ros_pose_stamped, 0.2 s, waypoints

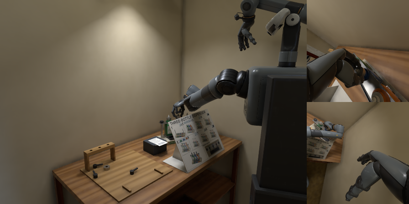R 388 117 690, -7 -39 -92, 89 39 -23, 96, tips 17 -13 122, 29 106 123, 6 107 125, -18 107 121. L 570 543 188, -1 1 -100, 45 -89 -1, 28, tips 16 -24 123, 26 -70 125, 6 -68 124, -13 -40 63. Base. Camera -967 268 653, 93 29 -23, 29 -96 -1
right_pose: {position: {x: 0.3879, y: 0.1167, z: 0.6904}, orientation: {x: 0.519, y: 0.830, z: -0.188, w: 0.077}}
right_gripper: {position: 0.0960}
right_thumb: {thumb_x: 0.0168, thumb_y: -0.0128, thumb_z: 0.1219}
right_index: {index_x: 0.0291, index_y: 0.1060, index_z: 0.1235}
right_middle: {middle_x: 0.0056, middle_y: 0.1070, middle_z: 0.1246}
right_ring: {ring_x: -0.0180, ring_y: 0.1068, ring_z: 0.1211}
left_pose: {position: {x: 0.5696, y: 0.5433, z: 0.1880}, orientation: {x: -0.973, y: -0.230, z: 0.005, w: 0.006}}
left_gripper: {position: 0.0282}
left_thumb: {thumb_x: 0.0163, thumb_y: -0.0240, thumb_z: 0.1232}
left_index: {index_x: 0.0256, index_y: -0.0695, index_z: 0.1247}
left_middle: {middle_x: 0.0056, middle_y: -0.0680, middle_z: 0.1244}
left_ring: {ring_x: -0.0132, ring_y: -0.0403, ring_z: 0.0633}
base: {forward: 0.0000, left: 0.0000, turn_left: 0.000}

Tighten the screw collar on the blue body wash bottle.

right_pose: {position: {x: 0.3870, y: 0.1174, z: 0.6906}, orientation: {x: 0.519, y: 0.830, z: -0.188, w: 0.078}}
right_thumb: {thumb_x: 0.0168, thumb_y: -0.0127, thumb_z: 0.1219}
right_index: {index_x: 0.0291, index_y: 0.1059, index_z: 0.1235}
left_pose: {position: {x: 0.5701, y: 0.5444, z: 0.1878}, orientation: {x: -1.000, y: -0.018, z: 0.006, w: 0.003}}
left_gripper: {position: 0.0132}
left_thumb: {thumb_x: 0.0183, thumb_y: -0.0380, thumb_z: 0.1202}
left_index: {index_x: 0.0246, index_y: -0.0607, index_z: 0.1229}
left_middle: {middle_x: 0.0056, middle_y: -0.0609, middle_z: 0.1224}
left_ring: {ring_x: -0.0132, ring_y: -0.0403, ring_z: 0.0609}
base: {forward: 0.0001, left: 0.0000, turn_left: 0.000}
